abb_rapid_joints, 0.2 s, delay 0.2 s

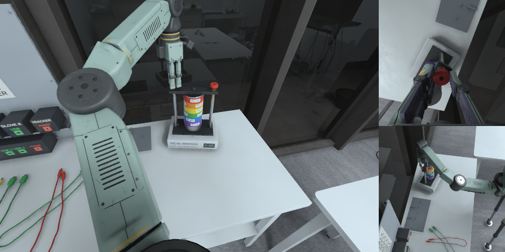R joints -24 112 80 59 75 109 35, 828 -79 1057, 0 0 -100, 96 28 0, 27. Torso joints 617. Base. Head -12 42. Camera 238 -18 1353, 73 -15 -67, -21 -98 0
MoveAbsJ [-24.4,112.1,80.3,58.6,75.4,109.0,34.9], vmax, fine, tool0;
g_MoveTo 27.5;
Set_torso [617.1];
Set_base [0.0,0.0,0.0];
Set_head [-12.0,41.9];

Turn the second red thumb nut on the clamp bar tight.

MoveAbsJ [-24.0,110.5,77.6,58.5,78.0,110.6,85.6], vmax, fine, tool0;
g_MoveTo 22.0;
Set_base [0.0,-0.1,0.0];
